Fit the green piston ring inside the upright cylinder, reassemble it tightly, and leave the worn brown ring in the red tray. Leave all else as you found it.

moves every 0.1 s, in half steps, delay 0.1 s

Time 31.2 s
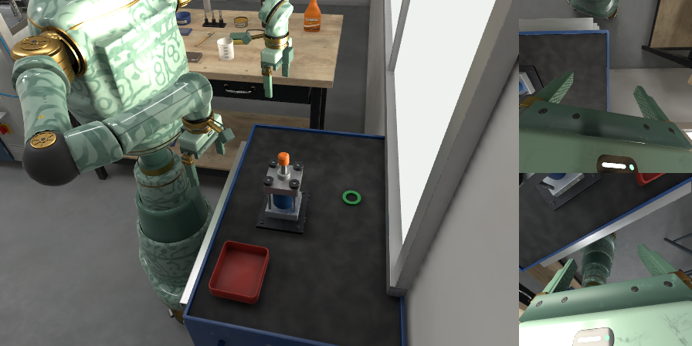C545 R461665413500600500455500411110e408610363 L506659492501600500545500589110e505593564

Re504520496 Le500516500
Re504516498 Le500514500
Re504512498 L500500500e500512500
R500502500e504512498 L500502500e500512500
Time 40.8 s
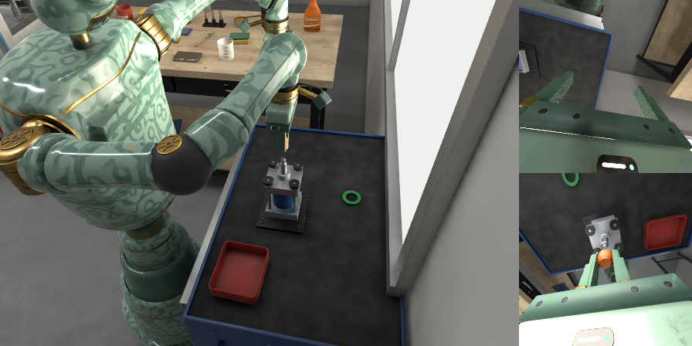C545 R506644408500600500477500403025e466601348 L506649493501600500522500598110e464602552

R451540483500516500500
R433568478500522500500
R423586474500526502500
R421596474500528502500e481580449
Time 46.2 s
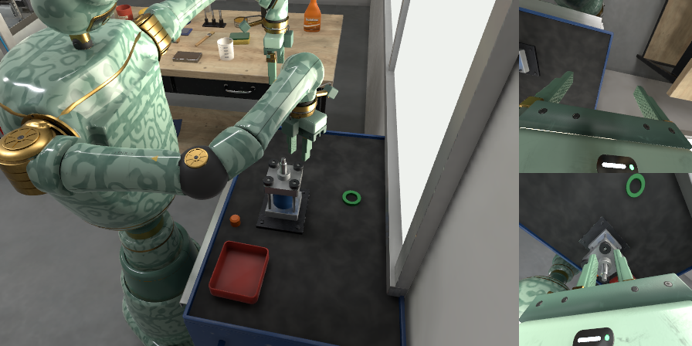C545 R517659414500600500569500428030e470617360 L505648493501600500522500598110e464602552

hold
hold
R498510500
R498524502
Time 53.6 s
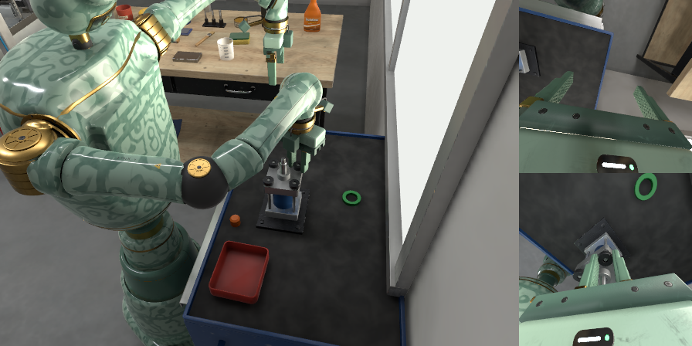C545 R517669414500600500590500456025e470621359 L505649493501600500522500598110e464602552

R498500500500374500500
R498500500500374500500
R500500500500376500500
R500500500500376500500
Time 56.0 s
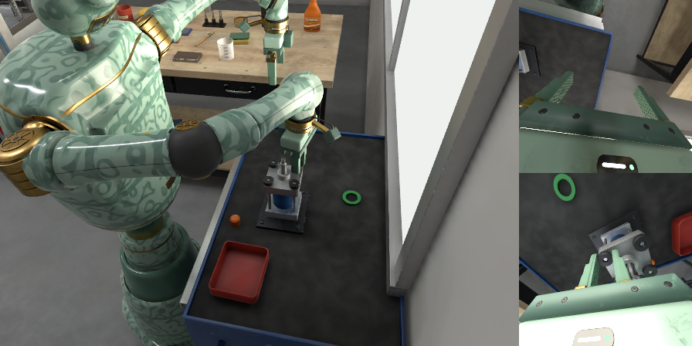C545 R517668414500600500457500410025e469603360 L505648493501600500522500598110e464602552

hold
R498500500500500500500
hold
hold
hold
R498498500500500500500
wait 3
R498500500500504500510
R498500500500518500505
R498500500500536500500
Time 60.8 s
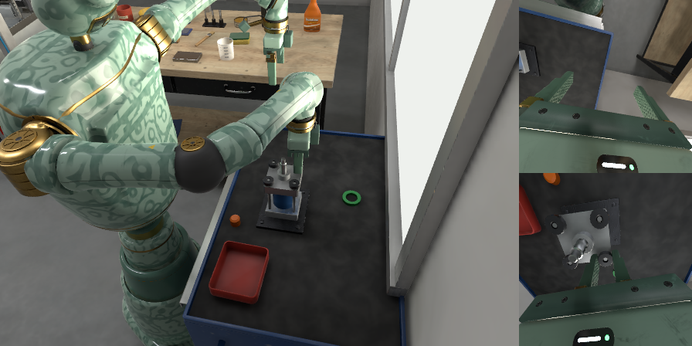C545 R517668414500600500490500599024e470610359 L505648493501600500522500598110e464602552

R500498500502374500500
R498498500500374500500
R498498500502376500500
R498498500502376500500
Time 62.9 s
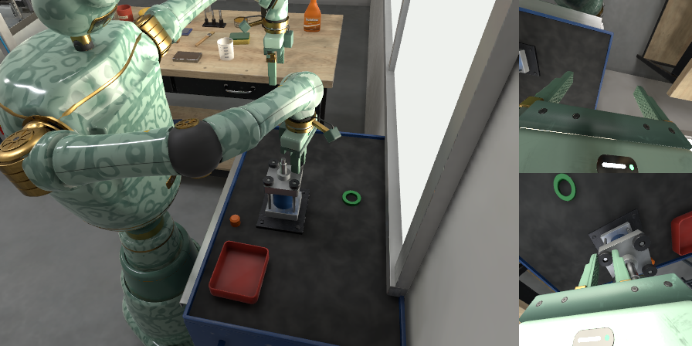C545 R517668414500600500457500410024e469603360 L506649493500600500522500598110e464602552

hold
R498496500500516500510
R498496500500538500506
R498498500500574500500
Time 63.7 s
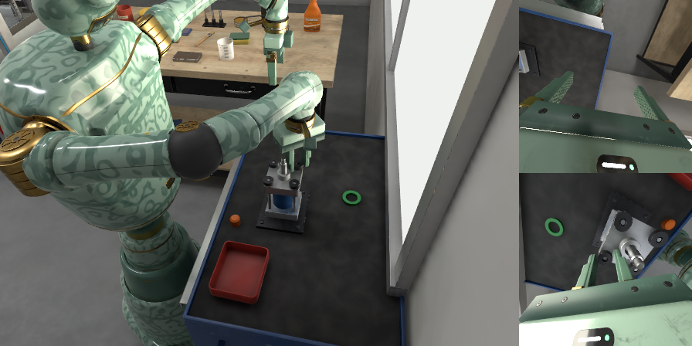C545 R516668414500600500402500480030e469604360 L505649493501600500522500598110e464602552

R500500500500626500500
R500498500500626500500
R500500500500626500500
R498500500498624500500e502516500
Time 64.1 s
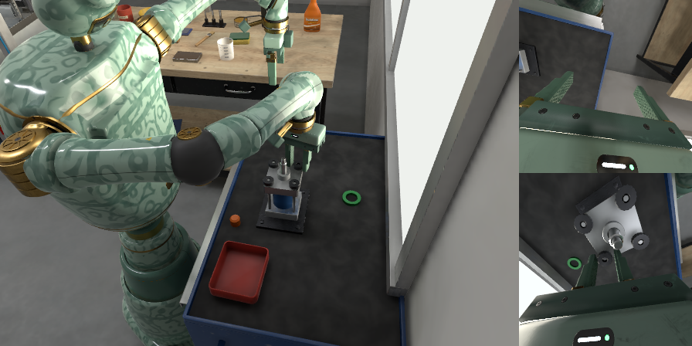C545 R516668414500600500424500565030e470607359 L505648493501600500522500598110e464602552

R498498500498626500500
R498498500500624500500
R500500500500624500500
R500500500500626500500
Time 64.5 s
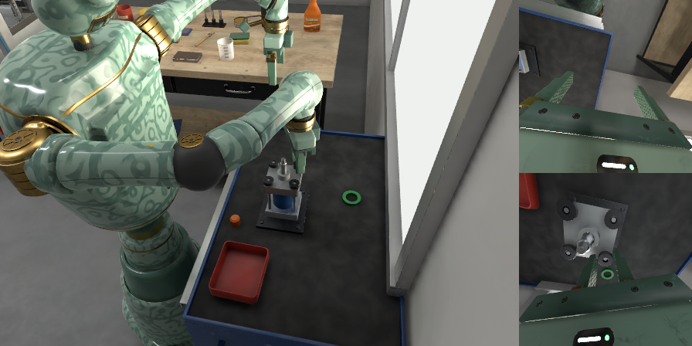C545 R516668414500600500503500600030e470610359 L505649493501600500522500598110e464602552

R500500500500626500500e500522496
R498498500500626500500
R498500500500624500500
R500498500498624500500
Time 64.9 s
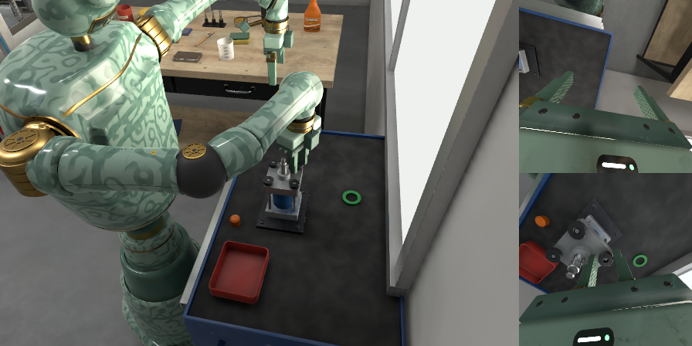C545 R516668414500600501580499560030e470614358 L505648493501600500522500598110e464602552

R500500500498626500500
R498500500500624500500
R498500500500624500500e500528502
R500500498500626500500
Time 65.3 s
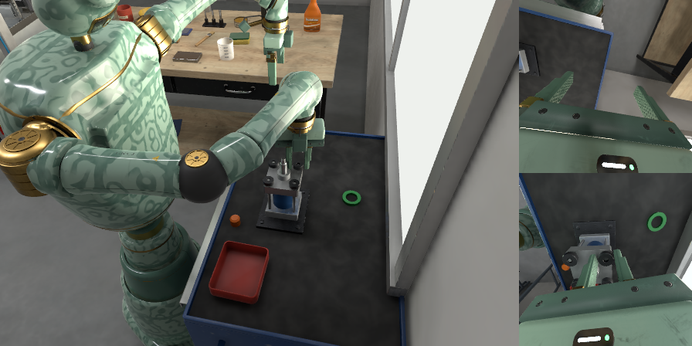C545 R516668414500600500597500474030e470618359 L505648493501600500522500598110e464602552

R500500500500614500484
R498500500500558500500
R498500500500494500500
R498500500500434500500
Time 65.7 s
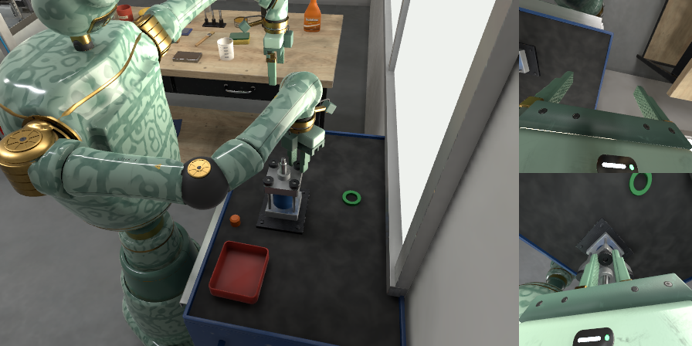C545 R516668414500600500576500435024e470621359 L506649493501600500522500598110e464602552

R498500500500396500500
R498500500500378500500
R498500500500374500500
R498500500500374500500
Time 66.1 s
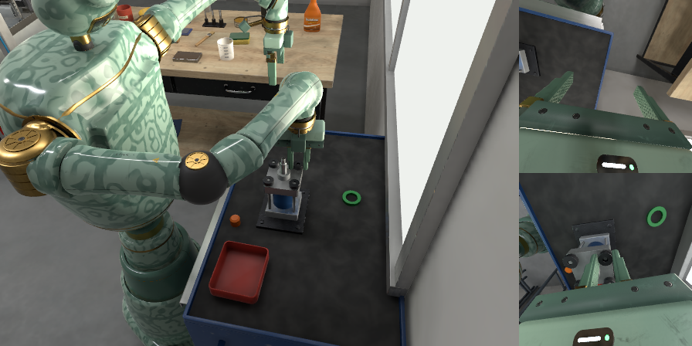C545 R517668414500600500599500510024e470616358 L505649493501600500522500598110e464602552

R498500500500376500500
R498500500500374500500
R498500500500374500500e498488498
R498500500500374500500
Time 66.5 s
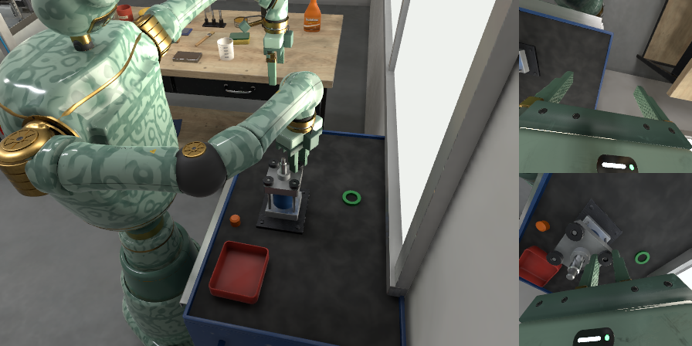C545 R517668414500600500553500585024e470612359 L505649493501600500522500598110e464602552

R498500500500376500500
R498500500500376500500
R498500500500374500500
R496500500500376500500
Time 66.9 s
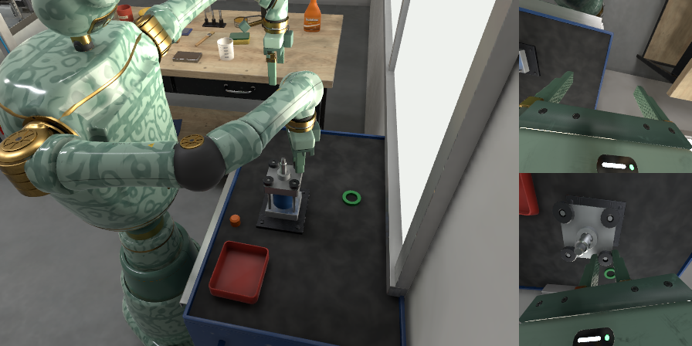C545 R517668414500600500468500595024e470609359 L505648493501600500522500598110e464602552

R496500500500374500500
R496500500500376500500
R498500500500374500500
R498500500500376502500
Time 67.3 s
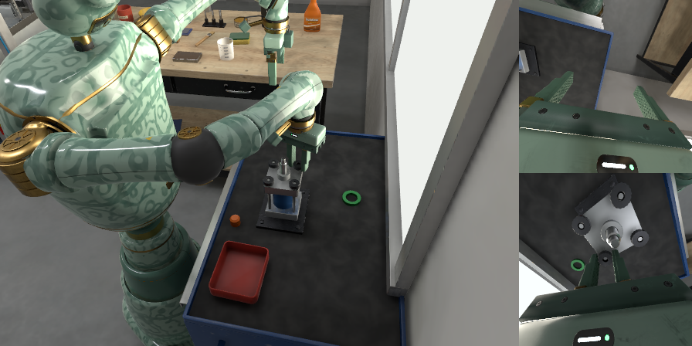C545 R517668414501600500406501534024e469605360 L506649493501600500522500598110e464602552

R498500500500374502500
R498500500500376500500e500498500
R498500500500374500500
R498500498500376502500
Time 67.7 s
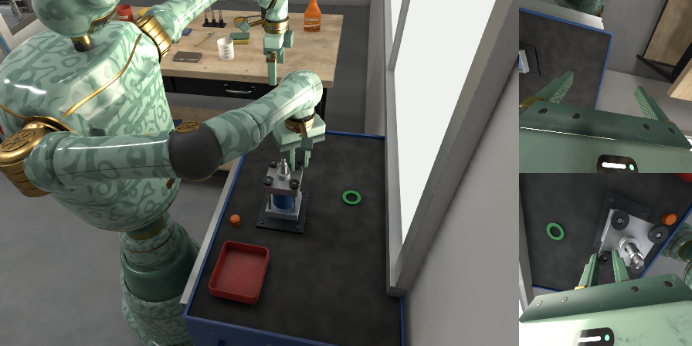C545 R517668414501600500415501447024e469604360 L505649493501600500522500598110e464603552

R498500500500384502500
R498496500500424500500
R498494500500470500500
hold
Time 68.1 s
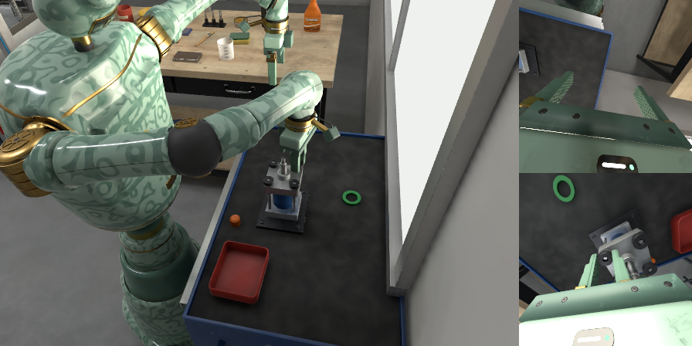C545 R517667414500600500457500410024e469602360 L506649493501600500522500598110e464603552

hold
hold
R498480500500508500500
R498458498500518500500
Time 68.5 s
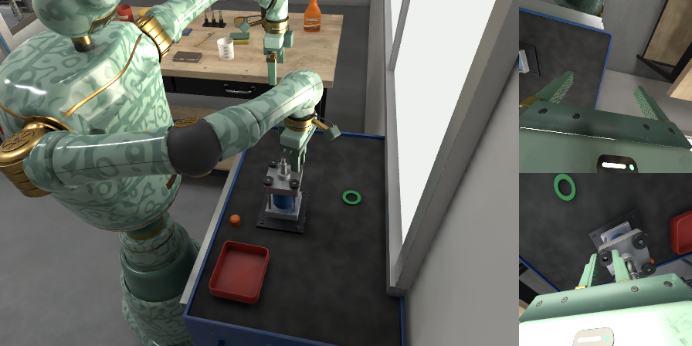C545 R516666414500600500455500411024e469601360 L506649493501600500522500598110e464603552

R500426492500540500500
R501406482500562500500
R502400458500578500500
R504412430500584500500
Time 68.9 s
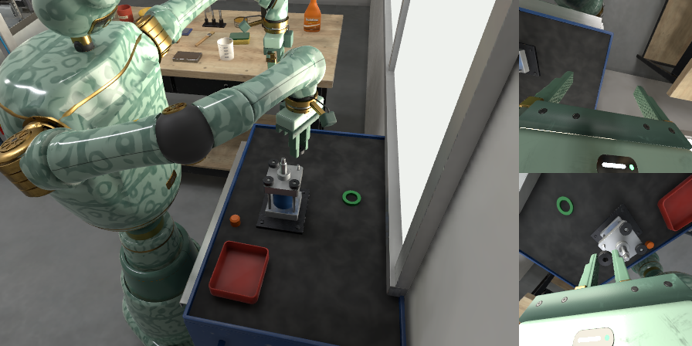C545 R517648410500600500423500436024e466592358 L505649493501600500522500598110e464603552

R507448402500586500500
R508488384500588500500
R508524380498588502500
R508546384498588502500
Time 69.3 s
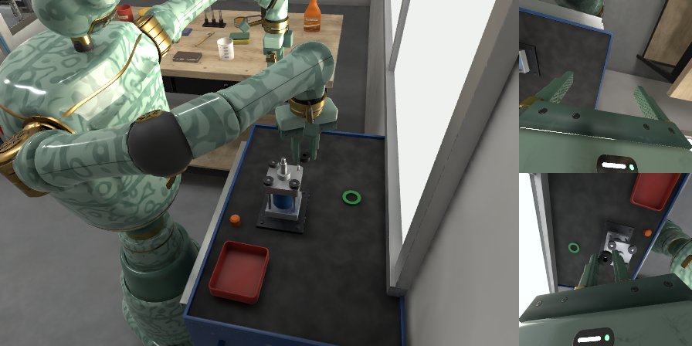C545 R518644388500600500400500494024e461590343 L505648493501600500522500598110e464603552

R507568396498588500500
R507584408500588498500
R504596424500586500500e491568447
R503606438500588500500
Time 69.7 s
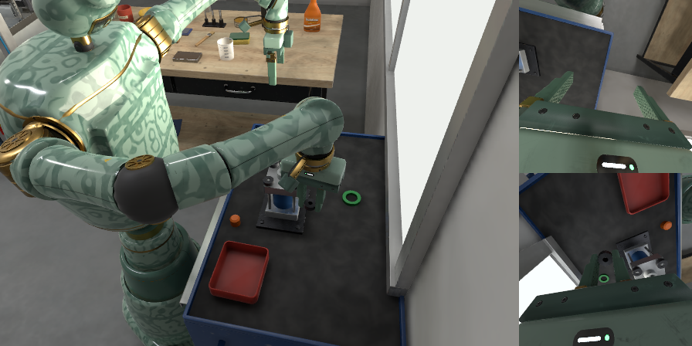C545 R520660368500600501416500554024e458601331 L505648493501600500522500598110e464603552

R502616454498588500500
R502618468498586500500
R501614480500582500500
R501604488500576498500
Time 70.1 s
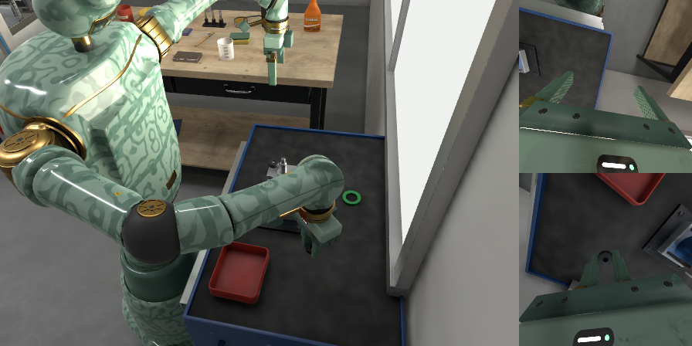C545 R520685361499600500463499593024e458616327 L505648493501600500522500598110e464603552

R500582494498558498500
R500558498498538498500
R500536502500518500500
R498524502
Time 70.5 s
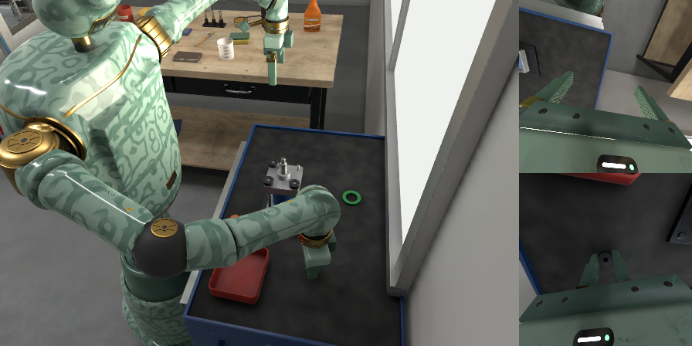C545 R521699360500600500492500600024e458625328 L505648493501600500522500598110e464603552

R498512500
R498504500500500498500
hold
hold
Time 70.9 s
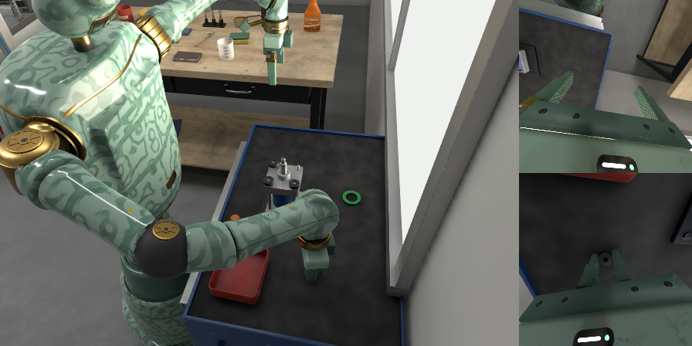C545 R520700360501600500493500600024e458626328 L505648493501600500522500598110e464603552

R500500500
hold
hold
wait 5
R500500500500500500516
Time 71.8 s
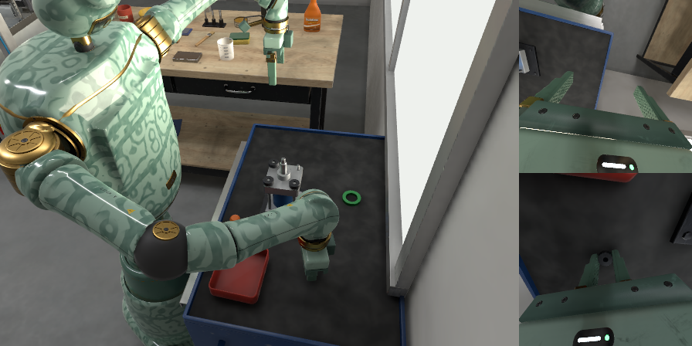C545 R520700360500600500493500600024e458626328 L505648493501600500522500598110e464603552

hold
hold
hold
R498498500
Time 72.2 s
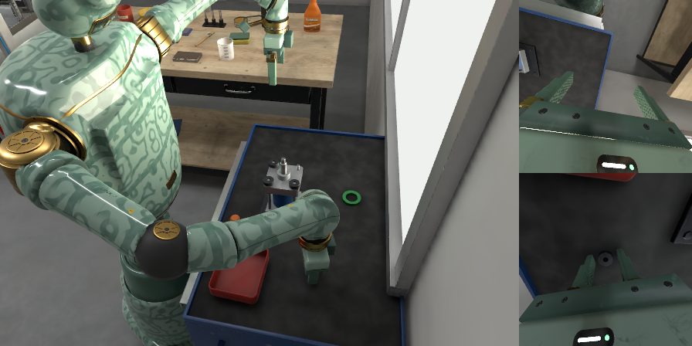C545 R520700360500600500493500600040e458626329 L505648493501600500522500598110e464603552

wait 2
R500496500
R500484500500504500500
R496466504500514500500
R487442517500544500500
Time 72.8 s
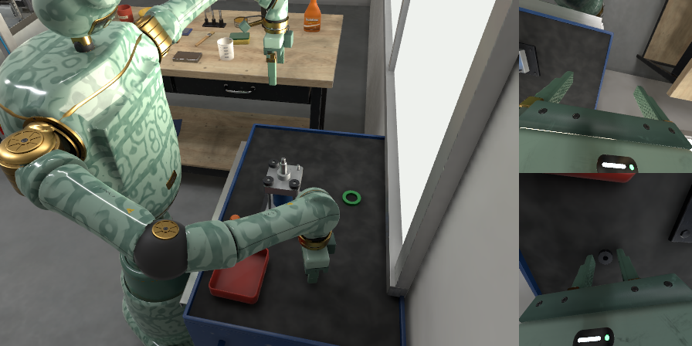C545 R520697360500600500497500600040e458624328 L506648493501600500522500598110e464603552

R478424537500574500500
R469418558500594502500
R460420574500604502490
R456426582500608502500
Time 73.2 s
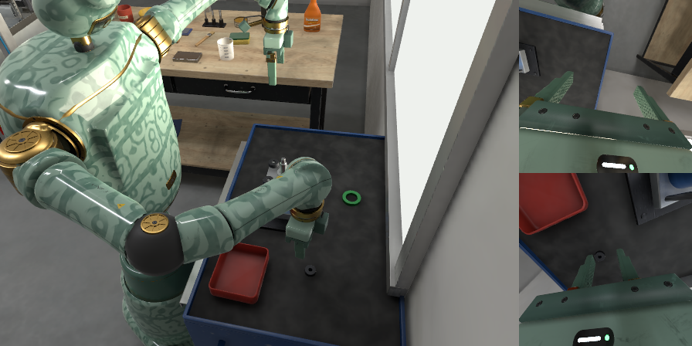C545 R515681371500600500556500583032e457618327 L505648493501600500522500598110e464603552

R451430586500608500500
R451434590500608502500
R451438590500608502500
R453444588500602502500
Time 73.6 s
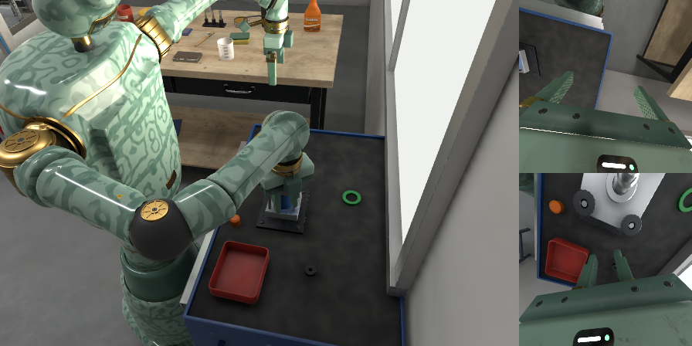C545 R505667389501600500598499520030e461614332 L505648493501600500522500598110e464603552

R458452578500590500500
R467464558500568500500
R478478537502544502500
R489490517502522502500
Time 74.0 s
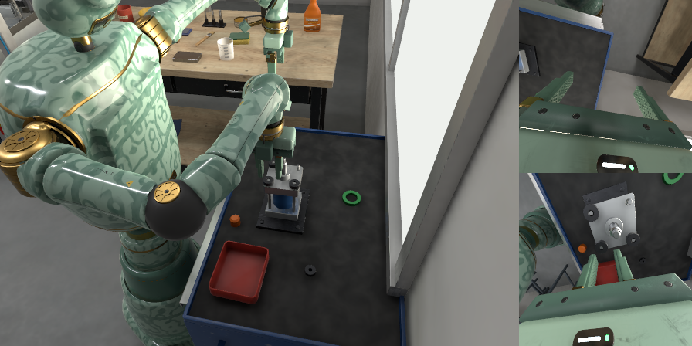C545 R498659402500600500595499470030e464613338 L505648493501600500522500598110e464603552

R496496506
hold
R498500500500500500500
hold
R500500500
R500502500
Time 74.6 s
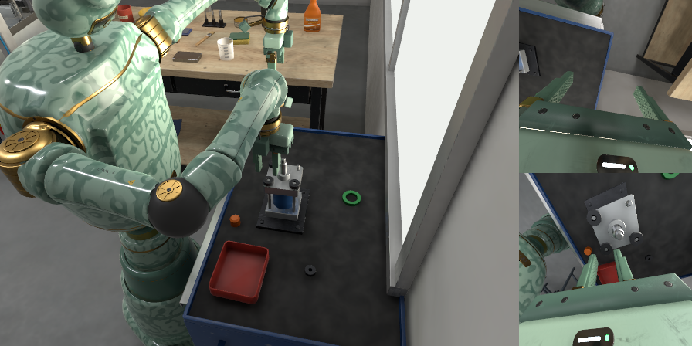C545 R498659402500600500594500467030e464613339 L505648493501600500522500598110e464603552

R502512500
R502524500
R502534500
R500538500
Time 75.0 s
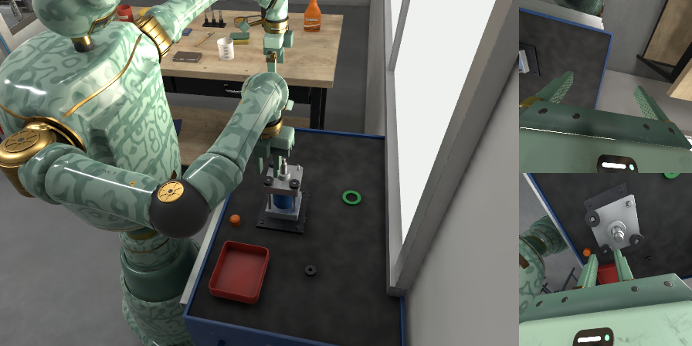C545 R498663402500600500594500467030e464616339 L505648493501600500522500598110e464603552

R498534500
R498524500
R498512498
hold
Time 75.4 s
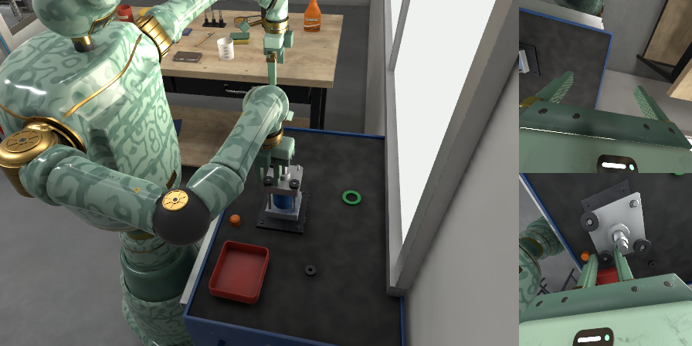C545 R498669402500600500594500467030e464619339 L505648493501600500522500598110e464603552

R500500500
R500498500500500500484
hold
hold
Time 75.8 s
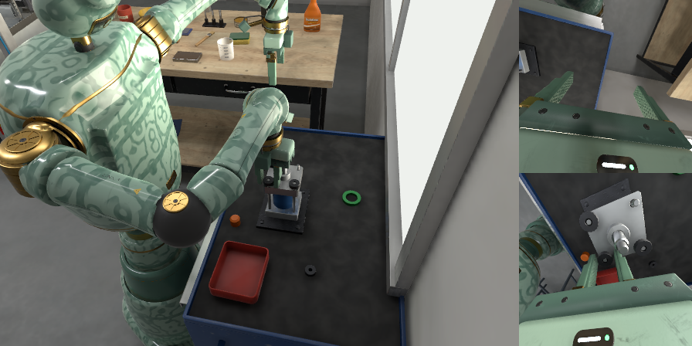C545 R498669402500600500594500467025e464620339 L505648493501600500522500598110e464603552

R500498500
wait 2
R500498500500484498500
R500498500500464498500
R500498500500428500500
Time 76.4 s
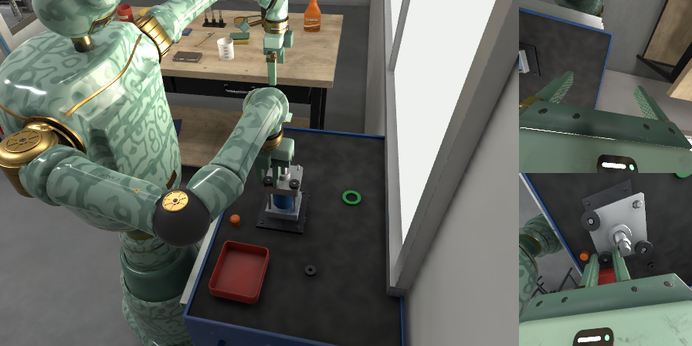C545 R498669402500600500598500478024e464619339 L505648493501600500522500598110e464603552

R500498500500396500500
R500498500500378500500
R500498500500374500500
R500498500500376500500
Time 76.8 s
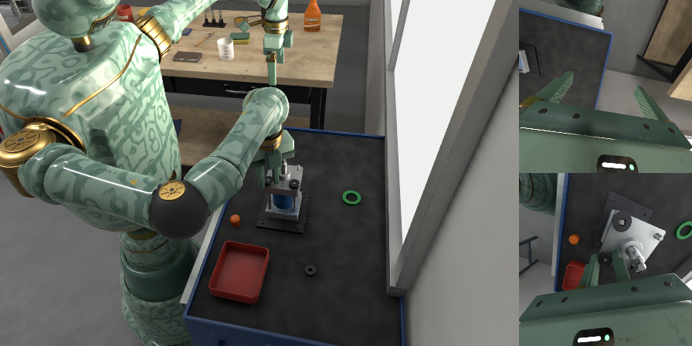C545 R498669402500600500583500556024e464613339 L505648493501600500522500598110e464603552

R500498500500376500500e498480500
R500498500500374500500
R500498500502374500500
R500498500502376500500
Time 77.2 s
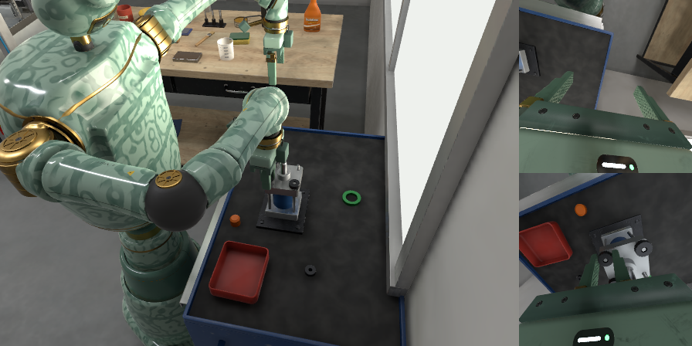C545 R498669402500600500508500600024e464608339 L505648493501600500522500598110e464602552

R500498500502374500500
R500498500502374500500
R500498500502376500500
R500498500502376500500
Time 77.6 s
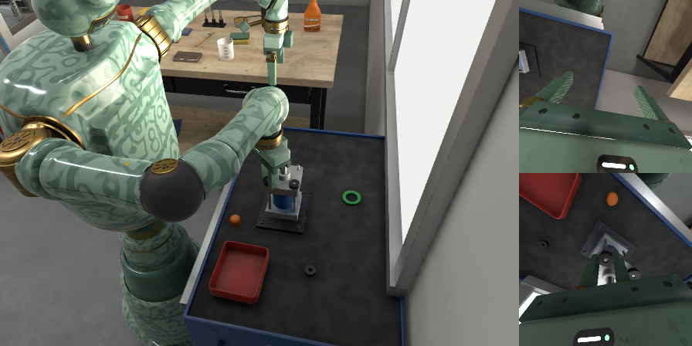C545 R498669402500600500427500569024e464604340 L505648493501600500522500598110e464602552

R500498500502374500500
R500498500502376500500
R500498500500374500500
R500498500500376500500
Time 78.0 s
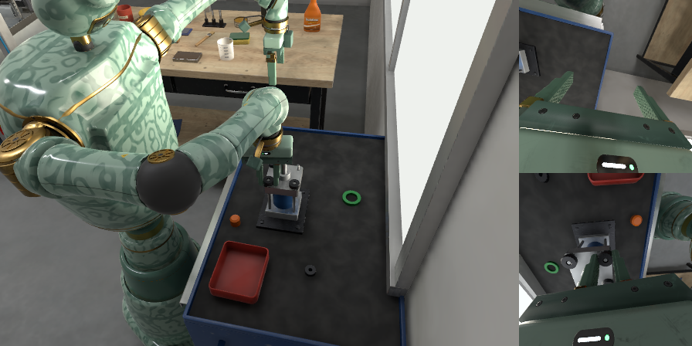C545 R498669402500600500401500486024e463600341 L505648493501600500522500598110e464602552

R500498500500374500500
R500498500500374500500
R500498500500374500500
R500498500500376500500
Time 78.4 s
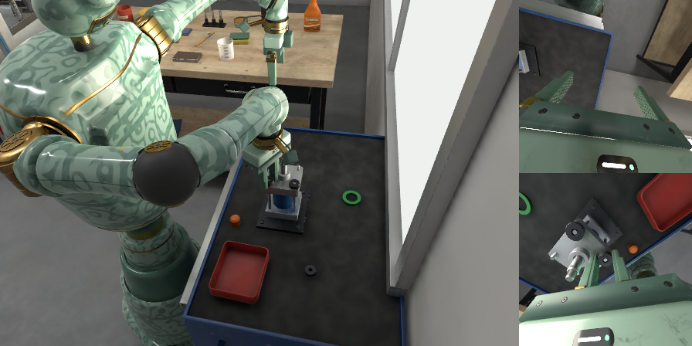C545 R498669402500600500450500413024e463597342 L505648493501600500522500598110e464602552

R500498500500384500500
R500498500500424500500
R500498500500470500500
hold
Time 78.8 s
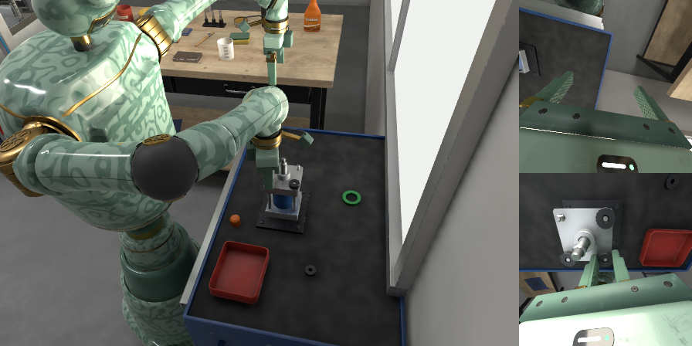C545 R498669402500600500503500400024e463595342 L505648493501600500522500598110e464602552

hold
R500498500500516500510
R500498500500538500505
R500498500500574500500e500514492
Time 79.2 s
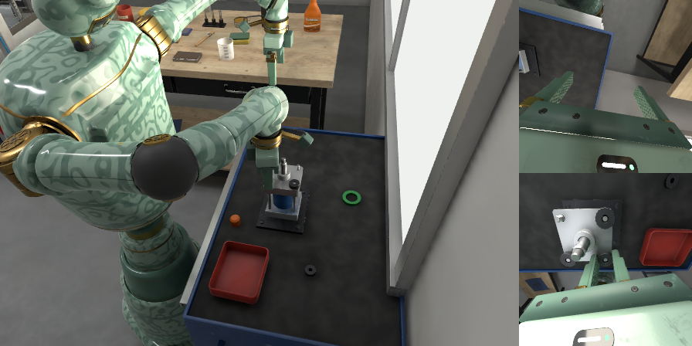C545 R498669402500600500492500400033e463596342 L505648493501600500522500598110e464602552

R498500500500604500500
R498500498500620500500
R498500500500624500500
R498500500500626500500
